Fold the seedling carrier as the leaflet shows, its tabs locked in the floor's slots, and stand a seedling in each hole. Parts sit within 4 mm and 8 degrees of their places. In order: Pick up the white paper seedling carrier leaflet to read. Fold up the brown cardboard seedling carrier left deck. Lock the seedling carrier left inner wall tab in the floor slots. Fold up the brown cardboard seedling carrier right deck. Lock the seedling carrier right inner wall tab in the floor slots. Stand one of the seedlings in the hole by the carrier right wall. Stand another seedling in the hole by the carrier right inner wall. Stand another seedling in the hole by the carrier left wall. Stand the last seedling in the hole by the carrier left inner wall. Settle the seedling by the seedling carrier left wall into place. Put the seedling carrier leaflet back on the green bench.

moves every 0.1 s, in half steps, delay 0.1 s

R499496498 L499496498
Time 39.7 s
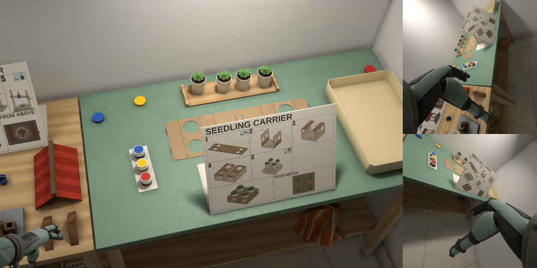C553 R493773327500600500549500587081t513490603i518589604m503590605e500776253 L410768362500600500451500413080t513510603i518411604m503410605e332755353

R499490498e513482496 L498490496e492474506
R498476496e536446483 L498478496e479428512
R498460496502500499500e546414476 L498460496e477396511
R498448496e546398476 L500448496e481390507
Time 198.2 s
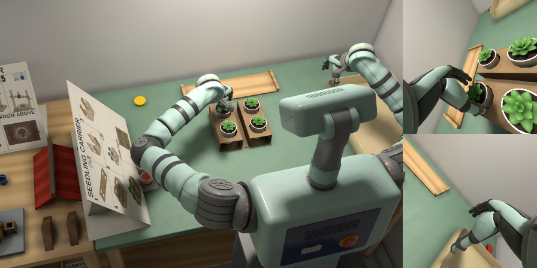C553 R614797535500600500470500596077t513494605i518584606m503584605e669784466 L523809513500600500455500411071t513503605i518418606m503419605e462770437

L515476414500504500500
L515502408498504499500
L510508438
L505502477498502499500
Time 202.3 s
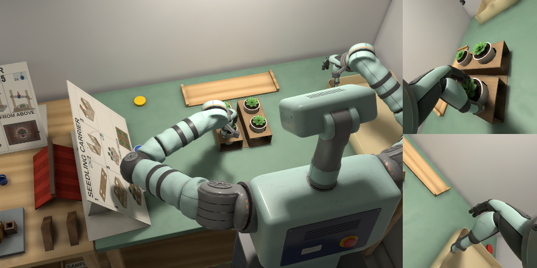C553 R614797535500600500470500596077t513494605i518584606m503584605e669784466 L527820495500600500455500411051t513494604i518430605m503431605e458778427

L501490498500496500500t500502500i500497500m500497500
L499458497t500505500i500494500m500493500
L492428498502494501500t500510500i500489500m500488500
L474426496500478500500t500510500i500489500m500488500
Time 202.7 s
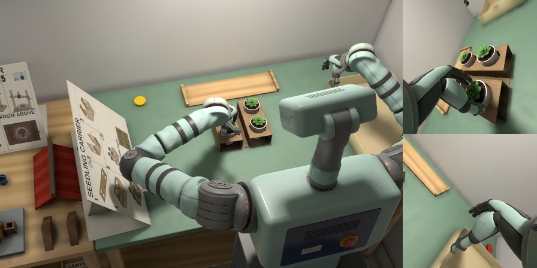C553 R614797535500600500470500596077t513494605i518584606m503584605e669784466 L526812495500600500458500409064t513500605i518423606m503424605e457774429

L454436493500462500500t500506500
L437448492500450500500
L427456493500442500500
L425458492500438500500
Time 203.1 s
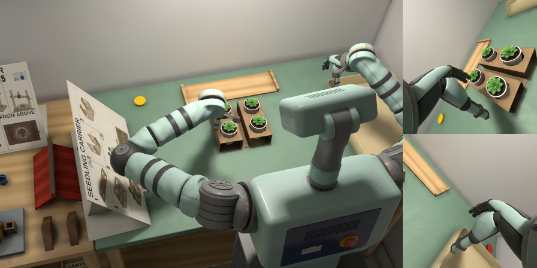C553 R614797535500600500470500596077t513494605i518584606m503584605e669784466 L515802494500600500487500401077t513506604i518416605m503416605e453766427

L431460492500442500500
L458476495500464500500
L486490498
L498496499499498502500
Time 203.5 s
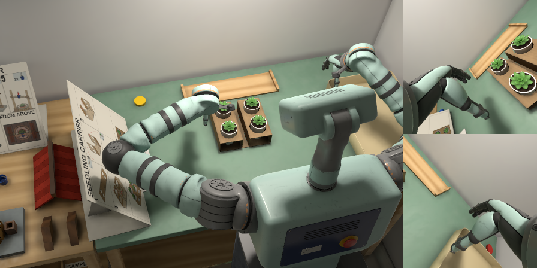C553 R614797535500600500470500596077t513494605i518584606m503584605e669784466 L504796493501600500521500402077t513506604i518416605m503416605e449759424

hold
hold
hold
R501488498e500488500 L501490496e503490499
R501476498e507466498 L501478496e503476497
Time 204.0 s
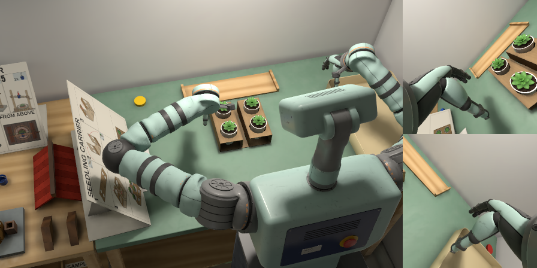C553 R614797535500600500470500596077t513494605i518584606m503584605e669784466 L504795493500600500521500402077t513506604i518416605m503416605e449759424

R499464496502500501500e509446497 L499464496e504464493
R500456494e508438496 L499456496502500501500e506458494
R501446496e505434497 L501448496e506450494
R501444498e503434499 L501444498e508450496
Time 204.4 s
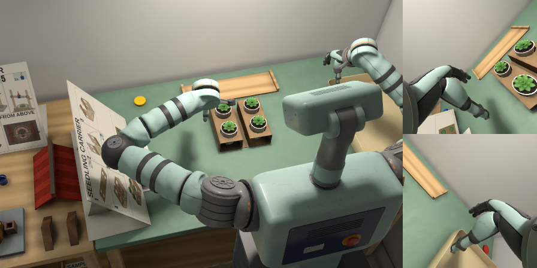C553 R614790535500600501470499596077t513494605i518584606m503584605e672773465 L504788493500600501521501402077t513506604i518416605m503416605e450751423

R501450498e501440498 L500450500e508454496
R501458498e499448496 L501458498e506458494
R499460497e497452497 L499460497e506460494
R499458497e497452497 L499458497e506460496
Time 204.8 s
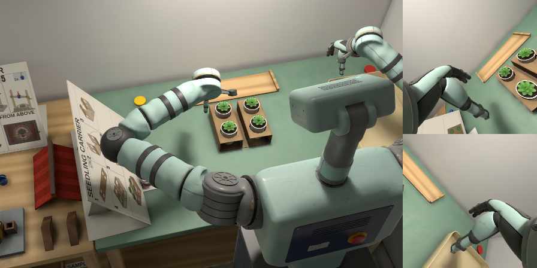C553 R615779535500600501470499595077t513494605i518584606m503584605e673760464 L504778493500600501521501402077t513506604i518416605m503416605e451740421

R499460497e497454497 L501460498e506462496
R501458498e497454497 L501460498e506462496
R501458498e497452497 L499460497e506460496
R499456497e497450497 L499458497e505458497
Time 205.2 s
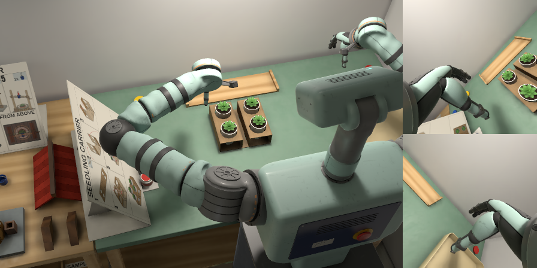C553 R614770535500600501470499596077t513494605i518584606m503584605e672749463 L504769493500600501521501402077t513506604i518416605m503416605e452730420

R501458498e496452499 L501458498e505460497
R501460498e498454499 L501460498e505462497
R499460497e498454499 L501462498e504462499
R499462497e498456499 L499462497498500499500e504464499
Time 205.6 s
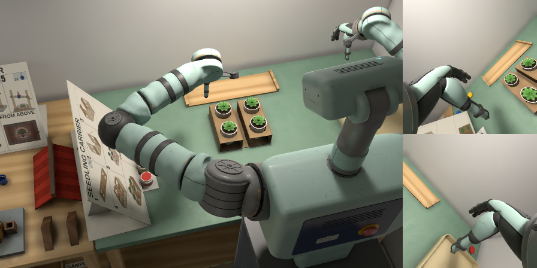C553 R615762535500600500470500596077t513494605i518584606m503584605e673738462 L504760493500600501521501402077t513506604i518416605m503416605e453721419

R501464498e498458499 L499462497e504466499
R501468498e498460499 L501468498e504468499
R501478498e497464497 L501478498e505474497
R501490498e498476499
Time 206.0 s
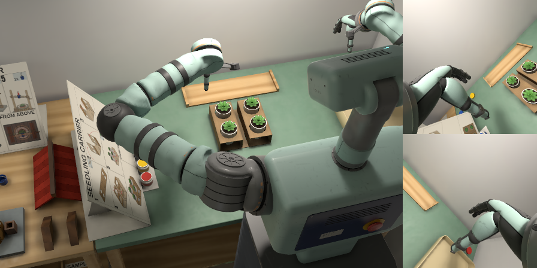C553 R614754535500600500470500596077t513494605i518584606m503584605e673727461 L504752493500600500521500402077t513506604i518416605m503416605e454712418

R499496497500500500500
hold
hold
hold
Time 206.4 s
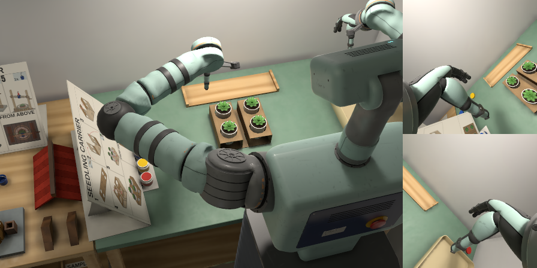C553 R614754535500600500470500596077t513494605i518584606m503584605e673725461 L504752493500600500521500402077t513506604i518416605m503416605e454712418

L458492474502476492500t500498500i500502500m500501500
L415492451506450483500t500493500i500507500m500507500
L401496443506442481500t500488500i500511500m500512500
L399496442506442481500t500489500i500511500m500512500
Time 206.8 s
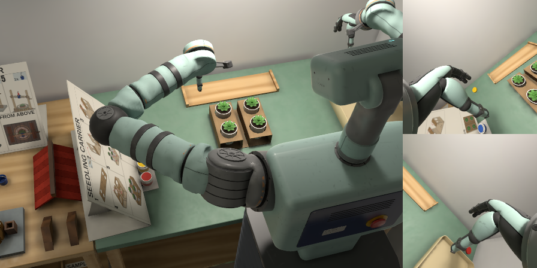C553 R615754535500600500470500596077t513494605i518584606m503584605e673725461 L492752487508600503544500410068t513501605i518421606m503420605e447709406

L400496445506442481500t500489500i500511500m500512500
L402498445504442480500t500489500i500511500m500511500
L404498446504442480500t500496500i500502500m500501500
L406496447506442481500t501484497i499510498m500505498
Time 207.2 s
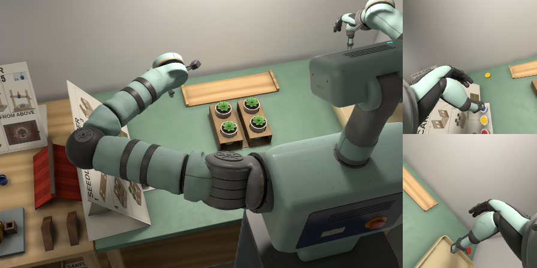C553 R614753535500600500470500596077t513494605i518584606m503584605e673725461 L470752476520597514578493437040t513488605i518435606m503435605e441702388

L406496445506442483500t500498500i500503500m500503500
L405496444504442482500t500495499i500505499
L405496444504442480500t501484496i500511498m500507499
L406496445506444481500t499502500i500499500m500501500
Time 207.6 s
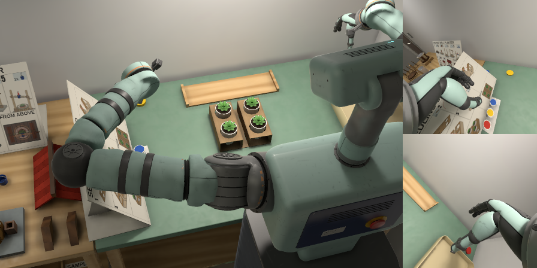C553 R614753535500600500470500596077t513494605i518584606m503584605e673725461 L449751465525593528595482476029t513481604i518440605m503438605e440694374

L407496445506444483500t499506501m500499500
L408500447504446482500
L412512453502456486500
L416526460503468490500
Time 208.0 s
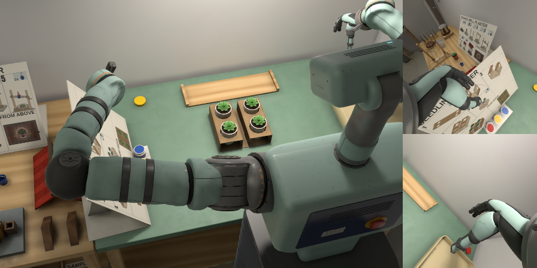C553 R614753535500600500470500596077t513494605i518584606m503584605e673725462 L431752455524588540595469511030t512482604i518439605m503438605e441688367

L421542470501482496500
L431552478500492500500
L460536487
hold
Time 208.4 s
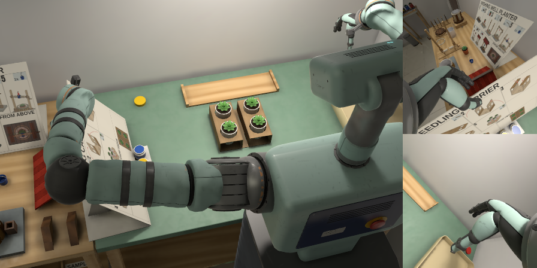C553 R614753535500600500470500596077t513494605i518584606m503584605e673725462 L413761449521587545590464526032t512483604i518438605m503438605e441690366

hold
L505494497
L504498499t500497500i500502500m500502500
L510510503500502500500t500495500i500504500m500504500
